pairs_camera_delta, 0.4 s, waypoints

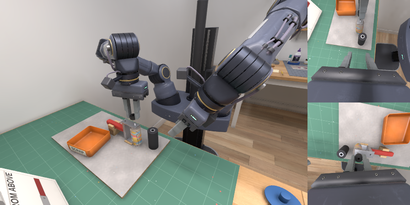R -73 42 492, 4 89 45, -93 -13 34, 22. L 68 74 414, -45 61 65, 52 -41 75, 42. Base. Camera 396, -4 -89 -45

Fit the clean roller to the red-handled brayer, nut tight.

R: position x=-69 y=-12 z=+88 rotation rx=+0.7 ry=+17.5 rz=+8.9 grip=-22 | L: position x=-118 y=-27 z=+66 rotation rx=+0.1 ry=+3.2 rz=+1.8 | base forward=+0 left=+0 turn_left=+0.0
